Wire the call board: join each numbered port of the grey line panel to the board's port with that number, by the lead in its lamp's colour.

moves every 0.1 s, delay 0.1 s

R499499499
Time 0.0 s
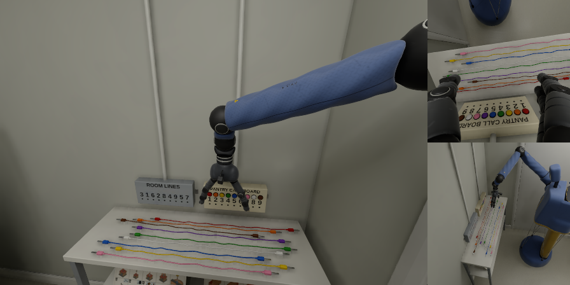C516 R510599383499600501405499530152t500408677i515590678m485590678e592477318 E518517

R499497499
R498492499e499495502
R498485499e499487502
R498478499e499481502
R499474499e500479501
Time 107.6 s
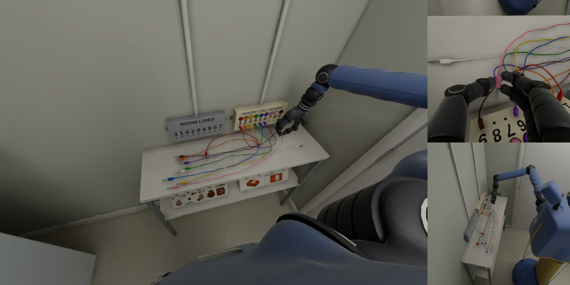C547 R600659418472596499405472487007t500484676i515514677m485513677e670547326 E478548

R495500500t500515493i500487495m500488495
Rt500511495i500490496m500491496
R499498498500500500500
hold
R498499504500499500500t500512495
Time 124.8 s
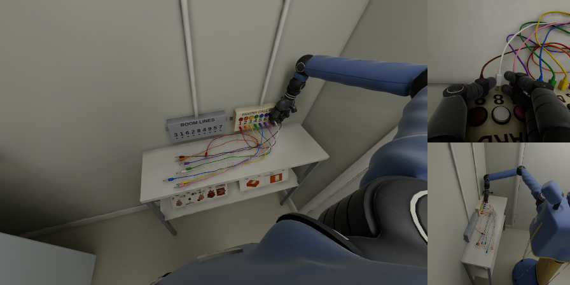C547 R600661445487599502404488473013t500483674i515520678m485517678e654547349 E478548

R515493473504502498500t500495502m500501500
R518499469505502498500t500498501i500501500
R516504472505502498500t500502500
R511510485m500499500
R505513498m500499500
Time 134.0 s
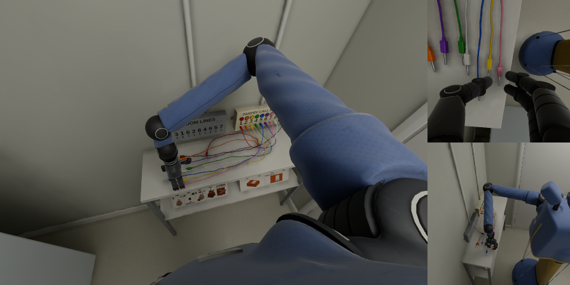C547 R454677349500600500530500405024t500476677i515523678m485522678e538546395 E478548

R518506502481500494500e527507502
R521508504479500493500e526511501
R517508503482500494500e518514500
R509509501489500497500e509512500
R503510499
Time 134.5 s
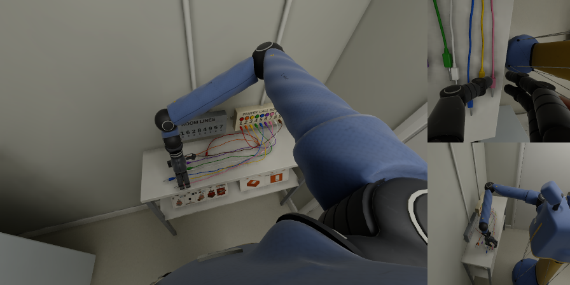C547 R462680349509596474529472408024t500476677i515523678m485522678e547550396 E478548

R499506499
R499503500
R499502504t500498501
R498503507t500498501
R496502509
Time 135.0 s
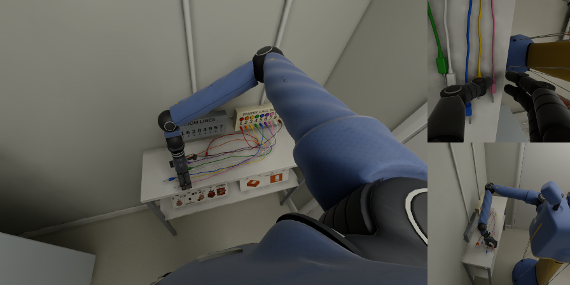C547 R463684350509595470529469409023t500477676i515523678m485522678e547553396 E478548

R495499510t500497501
R496490506
R497482499502500500500t500499500
R491481490511500503500
R485486483520500506500t500501500
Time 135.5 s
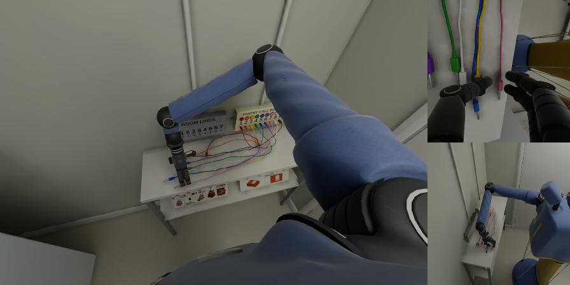C547 R461681354509595471529470409025t500475677i515523678m485522678e547551395 E478548

R483491482521500506500t500501500
R486494486516500505500e477493499
R491497492509500503500e486495499
hold
hold
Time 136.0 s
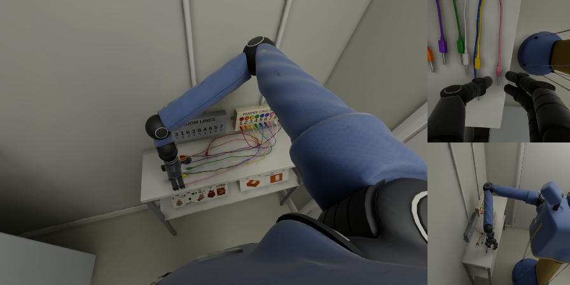C547 R454677349501600499530499405024t500476677i515523678m485522678e538545396 E478548

hold
hold
hold
R503505500t500503499i500497499m500498500
R507512501501501500500t500510497i500492498m500493498
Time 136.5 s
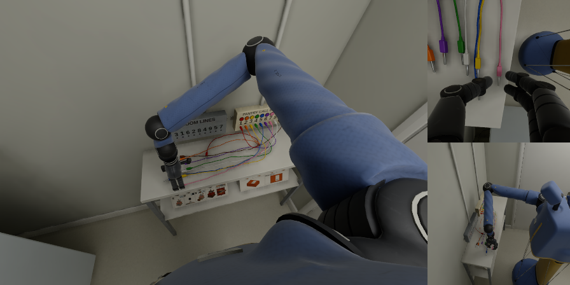C547 R454677348500600499530499405024t500476677i515523678m485522678e537545395 E478548

R508516501t500504499i500497499m500498499
R505515500t500510497i500492498m500493498
R502513500t500497501i500502501m500501501
R500511499i500502501
R499508499t500494502
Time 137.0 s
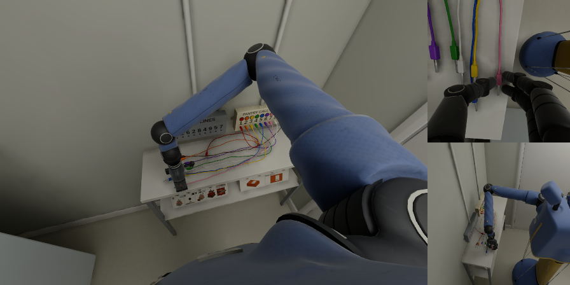C547 R457685349500600500529500404009t500485674i515516677m485516677e539551395 E478548

R499505498
hold
R500503499t500498501m500501501
Ri500501501
Rt500498502i500502501
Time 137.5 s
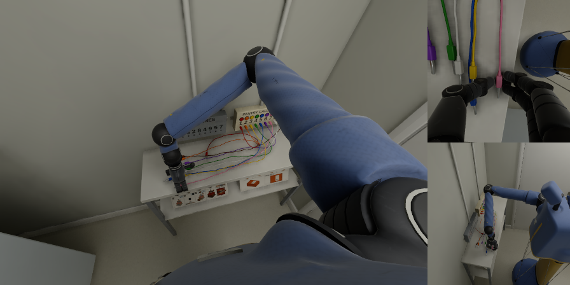C547 R457687349500600500529500404015t500481676i515518678m485518677e539553396 E478548

Rt500501501i500497501m500498501
Rt500503501i500496501m500496501
Rt500504500i500495500
Rt500505500i500494500m500495500
R500504498t500501500i500498500m500494500
Rt500504498i500496498m500496498
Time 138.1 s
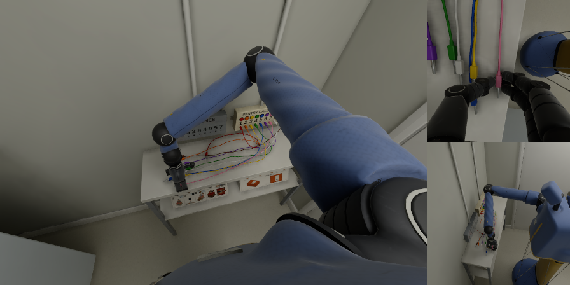C547 R457686350500600500529500404010t500483677i515515679m485516679e539553396 E478548

Rt500512495i500491496m500491496
Rt500519491i500486494m500487494
R500502497t500520491i500486494m500486494
R500495496i500486494
R501486497
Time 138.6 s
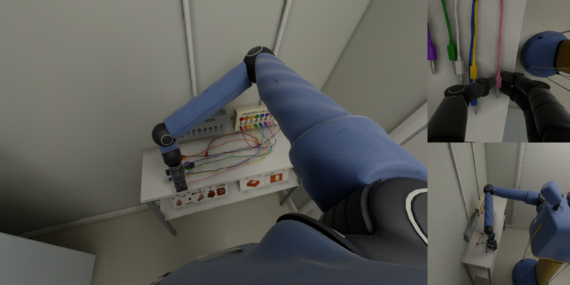C547 R457686349500600500529500404007t500484676i515513677m485514677e539553395 E478548

R500473502500502500500
R499465510500504500500
R497463528500507500500e517470501
R495465546500511500500e520472500
R495466555500514500500e524474500
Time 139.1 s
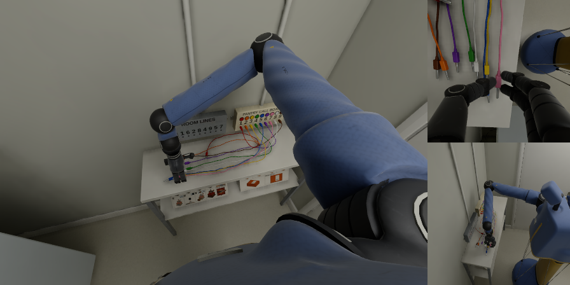C547 R457672357500600500521500402007t500484676i515513678m485514677e543543396 E478548

R498468556500515500500
R507470553501517500500
R518476546501520500500
R529483534501525501500
R537491523501529501500e545501496
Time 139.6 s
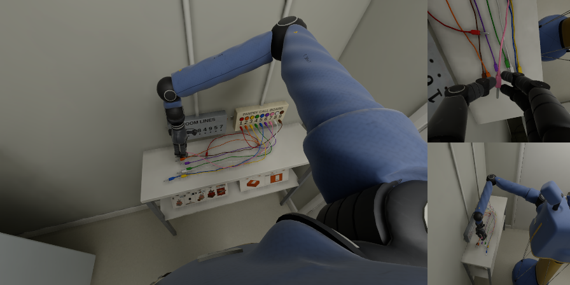C547 R461657385499600500489500401007t500484676i515513677m485514677e558533395 E478548

R544498515502531501500e547503494
R548501511502531500500e551504492
R552502509501531500500e553507490
R553502509501531500500
R553502510501531500500
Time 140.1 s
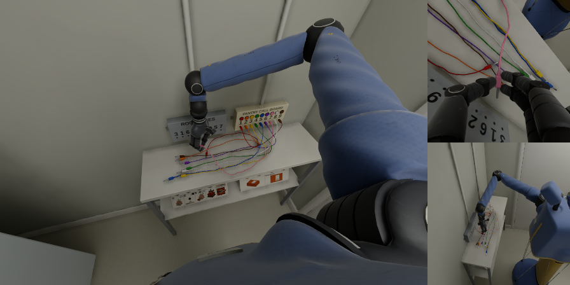C547 R485657392498600503438501422007t500484676i515513677m485514677e583534391 E478548

R553505508501530500500
R551503510501530501500e552507480
R547503510501529501500e547506480
R537503508500523500500e536507484
R525502506500515500500e522505489
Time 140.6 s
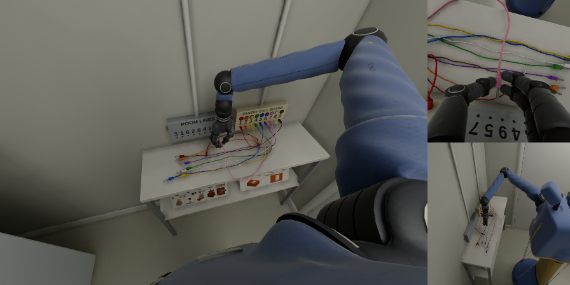C547 R512659398498600505406500466007t500484676i515513677m485514677e610537382 E478548

R512502503500508499500e511502495
hold
hold
hold
hold
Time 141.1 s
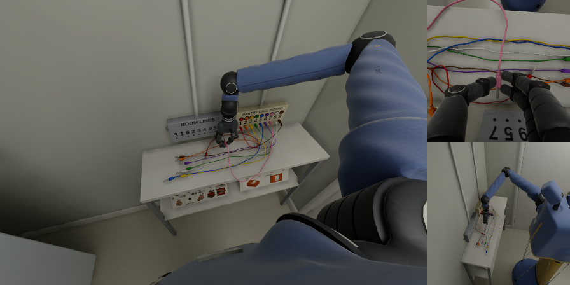C547 R517661399499600505403500475007t500484676i515513677m485514677e615538379 E478548

hold
R500498499
R500498500
hold
hold
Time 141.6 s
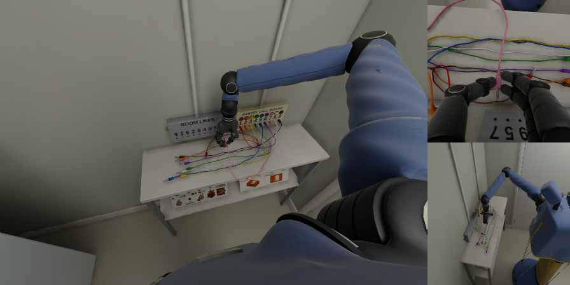C547 R517661400499600505403500475007t500484676i515513678m485514677e615538379 E478548

hold
R497499507
R495499517501500501500
R493500527
R492500530
R492499526
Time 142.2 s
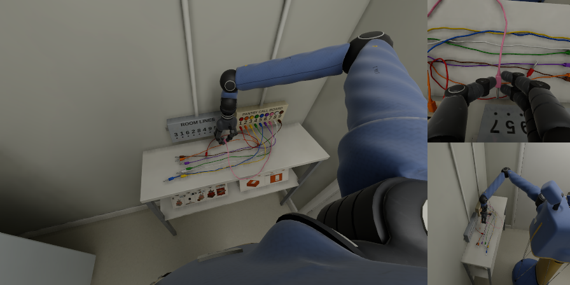C547 R515661407498600505403500475007t500484676i515513678m485514677e614539380 E478548

R494498519e492498504
R496498512
R497497509
R498498506
R498498504
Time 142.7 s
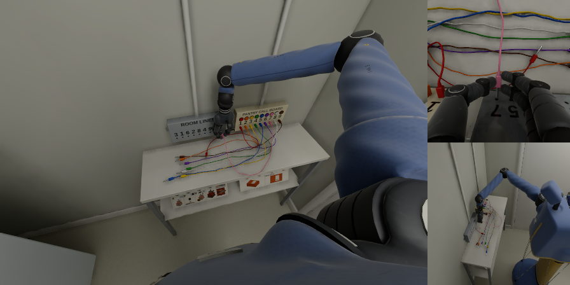C547 R513661417498600505403500475007t500484676i515513677m485514677e609538382 E478548

hold
hold
hold
R498497503
R497496508
R496496510
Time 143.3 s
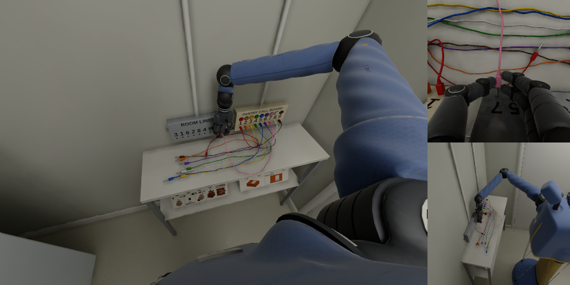C547 R512661419499600505403500475007t500484676i515514677m485514677e608538383 E478548

R496496509
R497496506
hold
hold
Rt500509496i500492497m500493497
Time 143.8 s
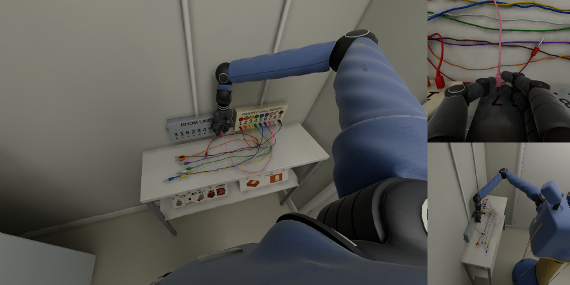C547 R512661422499600505403500475007t500484676i515514677m485514677e606538384 E478548

Rt500500499i500499500m500499500
Rt500499500i500501500m500502500
Rt500498500i500503500m500503500
Rt500498500i500503500m500504500
hold
Rm500504500
Rt500501500
R499495498m500505501
R500491495
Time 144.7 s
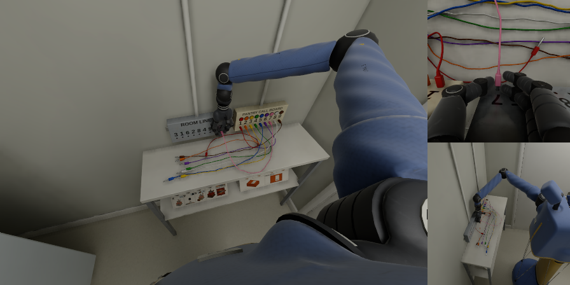C547 R511661423499600505403500475014t500480676i515517678m485515677e606538384 E478548

R505489487501501499500m500504501
R511491477503501498500i500502500
R516495472505500497500t500499500e516496492
R518500471506499496500t500498501i500502500e514498493
R515506478505500497500e510503495
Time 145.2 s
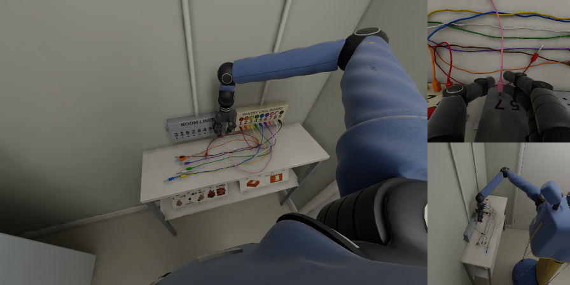C547 R516657415501600510403503476016t500481676i515518678m485520678e612536381 E478548

R508512491i500501500
R503512502t500499500
R499505508
R497499509
R497497510m500500501
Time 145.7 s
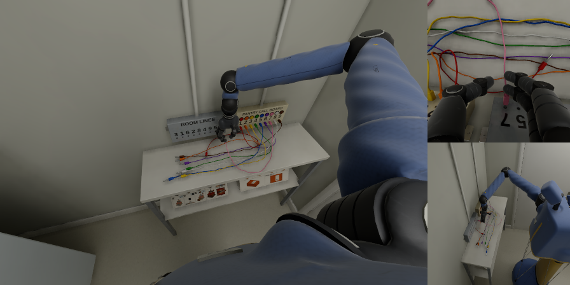C547 R520661411503599514403506476019t500479677i515520678m485520678e614538380 E478548

R496496512
R495496514
R495497516
R496498513
R496497513
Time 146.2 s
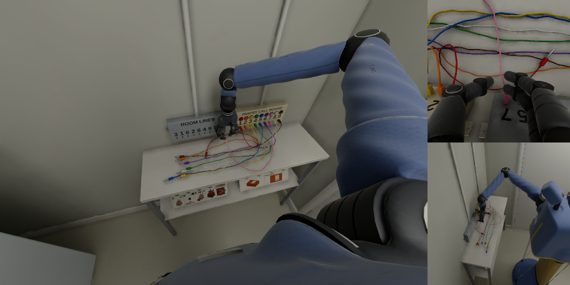C547 R519661416503599512404507474019t500479677i515520678m485519678e611538382 E478548

hold
R496499512
Rm500503502
hold
R496498506t500498500i500502500m500506502
R496497495
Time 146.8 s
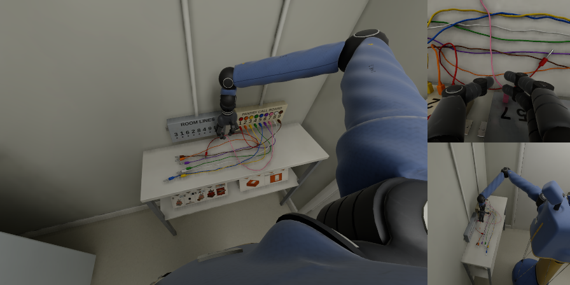C547 R519660417503599512404506473018t500479677i515520678m485518677e611538383 E478548

R494495483502501500500t500499500m500507502e501496499
R492493472501497500500m500507502
R490492470501490499500m500503501
R491495478500480499500m500499499
R489499488499473498500m500497499
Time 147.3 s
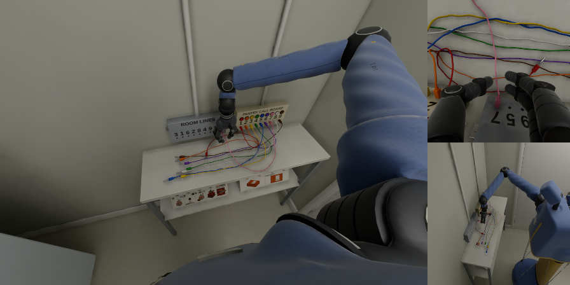C548 R516659407503599514406507468024t500477677i515522678m485524679e611536381 E478548

R488502493499471498500e496500502
R486503495499471498500e494498503
R485502495499471498500
R485501495499471498500
R486502494499471498500
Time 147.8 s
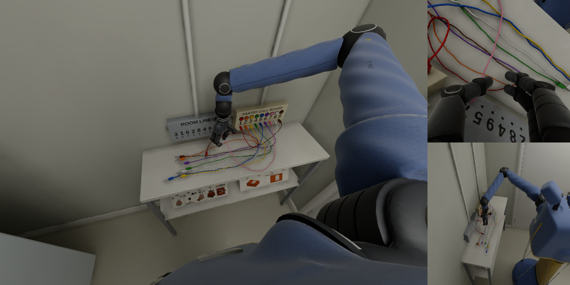C547 R509660403499599513434510425022t500477677i515522678m485522678e608535383 E478548

R486501494499471498500e494499503
R486502495499471499500e492498503
R486503495499471498500
R487504495499471498500
R487504495499471498500
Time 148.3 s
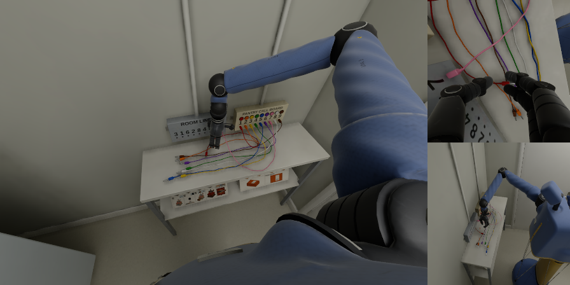C547 R502661401497599510482510402022t500477677i515522678m485522678e602534385 E478548

R488505495499471499500
R488505495499471499500e489500504
R489506496499471498500e489498504
R489506496499471498500e485499505
R490508496499471498500
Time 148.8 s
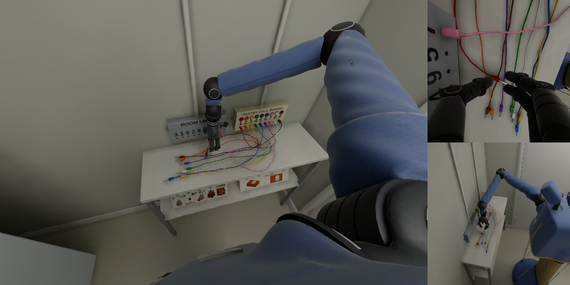C547 R496665399496600507535508406022t500477677i515522678m485522678e595534388 E478548

R489507496499471499500
R490510495499471498500
R491509497499471498500
R491509497499471498500e485500504
R491510496499471499500e483499504
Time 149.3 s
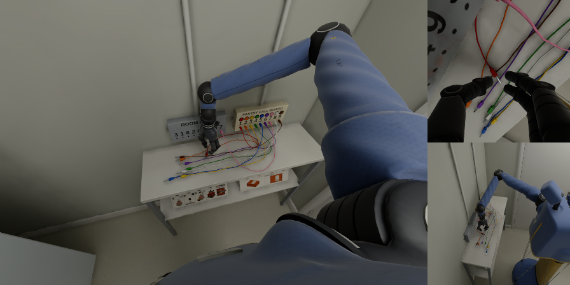C547 R491671398497600502578504437022t500477677i515522678m485522678e588535390 E478548

R492510496500471499500
R493509497500474499500
R495509497499480498500
R496504498500487499500
hold
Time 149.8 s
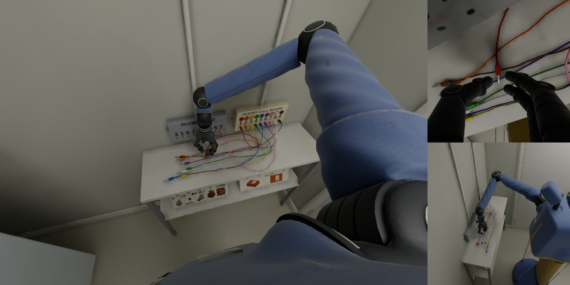C547 R488677397499600500598501480022t500477677i515522678m485522678e579535392 E478548

hold
hold
R500505503499498500500t500502499i500498499m500498499
R500511508499497499500t500508497i500494498m500494498
R500515509500497499500t500503499i500498499m500497499
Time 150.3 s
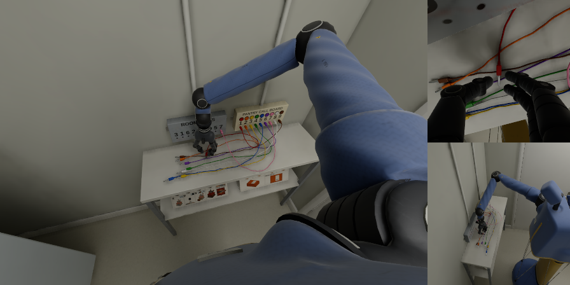C547 R488678397499600500599501486021t500477676i515521678m485521678e578535393 E478548

R500514506500498500500t500508497i500494498m500493498
R500513502t500497502i500501501m500501501
R500511500t500502500i500498500m500498500
R499508499t500495503i500503502m500504502
R499505499t500497501
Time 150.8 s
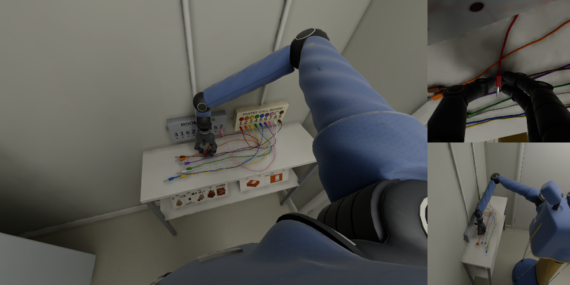C547 R488686400500600499599500489012t500482675i515517677m485517677e576540393 E478548

R499502499t500497501
Rt500496501
hold
Rt500496502i500502501
Rt500501502i500497501m500497501
Rt500502501m500496500
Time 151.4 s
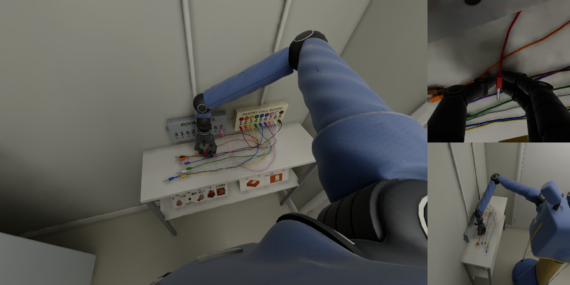C547 R488687401500600500599500489014t500481676i515518678m485518678e576541394 E478548

Rt500504501i500495500m500495500
Rt500501500i500494500m500494500
Rt500503499i500496499m500497499
Rt500512495i500490496m500490496
Rt500520492i500485494m500485494
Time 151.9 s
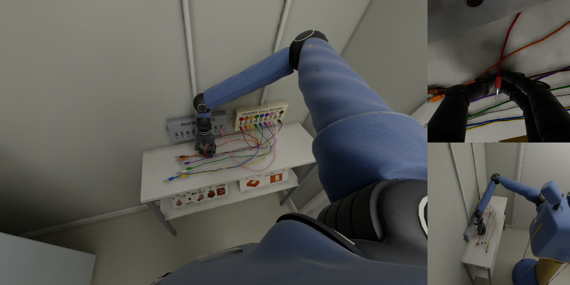C547 R488687401500600500599500489009t500483677i515515678m485514679e576541394 E478548

Rt500522490i500484493m500484493
R501501498
R501494497t500520491
R501486496e502491499
R499476495500501499500e502484499
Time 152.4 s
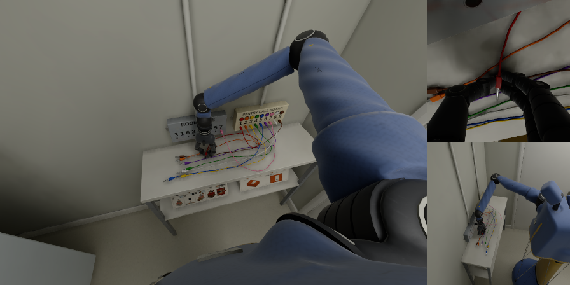C547 R488685400500600500599500489007t500484676i515514678m485514678e577540393 E478548

R498471494500504499500e505484498
R496473494500514500500e507490498
R496481494500524500500e505498499
R494483495500529500500e504500500
R494485495500530500500e505502499
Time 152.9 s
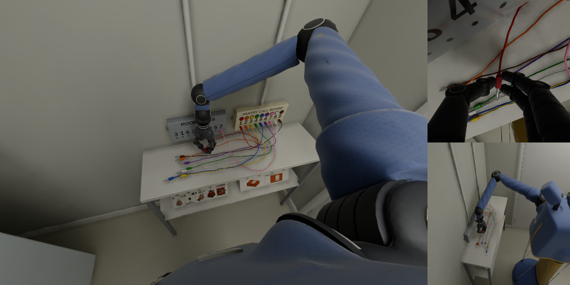C547 R486674398500600500594500465007t500484676i515514678m485514678e579534392 E478548

R493484495500530501500e504501499
R494484494500530500500
R493482495500530500500
R493487493500530500500
R492485494501531501500
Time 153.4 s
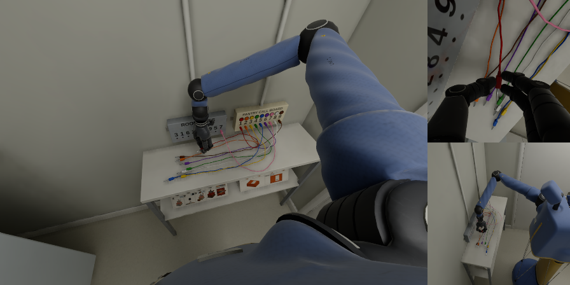C547 R483666396499600500562501421007t500484676i515514678m485514678e580534392 E478548

R491487494501531501500e499500500
R491489494500530500500
R490490493500530500500
R489491492500530501500
R488493492500530501500
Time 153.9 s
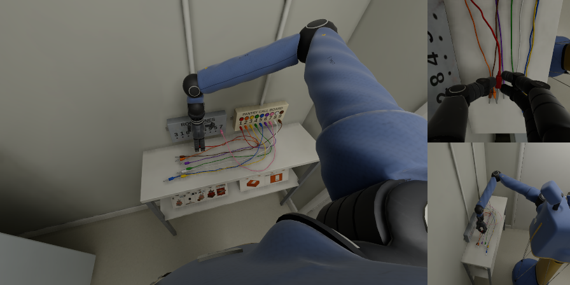C547 R479660394498600502510502401007t500484676i515514678m485514678e579534392 E478548

R488495492500530500500e490504502
R487497492500530500500e488503502
R486498491500530500500e490506503
R485499491500530501500e490507503
R485499491501530501500e485505502
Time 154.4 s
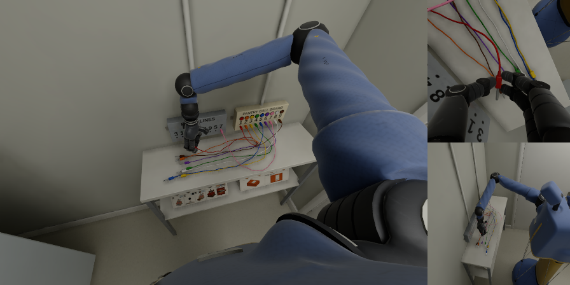C547 R472659390498600503457501410007t500484676i515514678m485514678e574536393 E478548

R485502490501530500500e480494502
R485500491500530500500e480492502
R484498492500530501500e484498502
R485502492500530501500e486509502
R485502494500529501500e487511502
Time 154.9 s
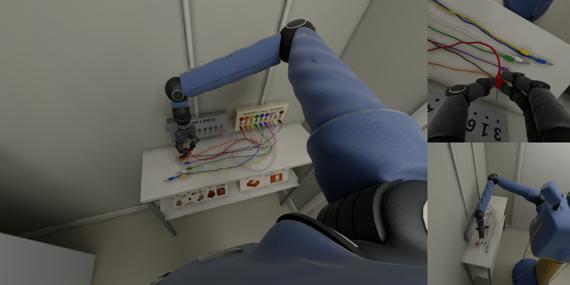C547 R465660386498600504416501446007t500484676i515514678m485514678e565534395 E478548

R487500496500524501500e487507501
R490500497501518500500e489498501
R495500498501510500500e493496500
hold
hold
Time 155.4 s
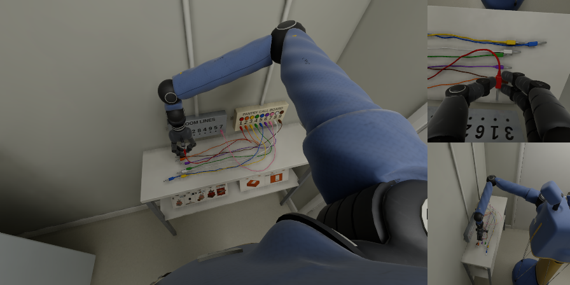C547 R460660385499600505403500476007t500484676i515514678m485514678e558535395 E478548

hold
R498501508499499500500
R495503517499498500500
R493504526498497500500
R492504531498497500500
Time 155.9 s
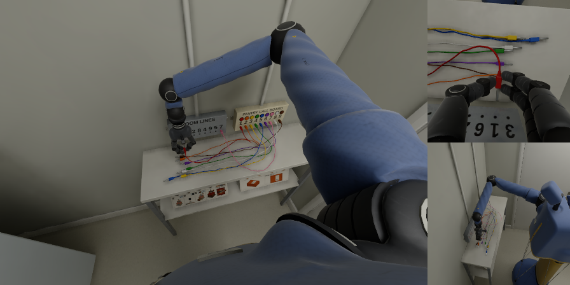C547 R459662390499600504403500474007t500484676i515514678m485514678e558536395 E478548

R493502527499498500500e493501500
R495500520
R496498513
R497498510
R497499506
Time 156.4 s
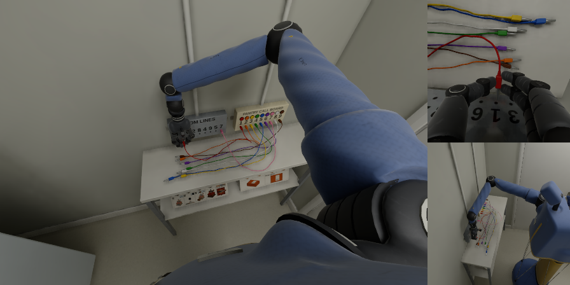C547 R456662402499600502404500472007t500484676i515514678m485514678e555535395 E478548

R498499504
hold
hold
R499498499
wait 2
R499496500
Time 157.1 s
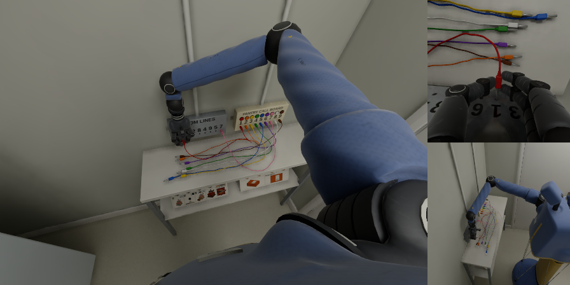C547 R456662404499600502404500472007t500484676i515514678m485513678e555536395 E478548

R498494502
R498493503
R498493504
R497494505
R497496506
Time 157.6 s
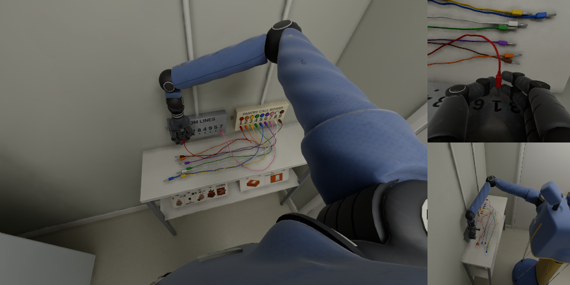C547 R456661406499600502404500472007t500484676i515514678m485514678e555535395 E478548

R497496504
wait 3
Rt500511496i500492497m500492497
Rt500499500i500499500m500499500
Rt500499500i500501500m500501500
Rt500498500i500503500m500503500
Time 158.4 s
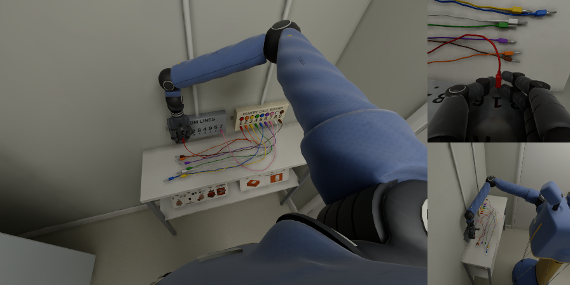C547 R455660407499600501404500472009t500483677i515514678m485514678e554535395 E478548

R499498500t500498499i500504499m500504499
Rt500497500i500504500m500504500
Rt500498499
Rt500499500m500503500
R500496496
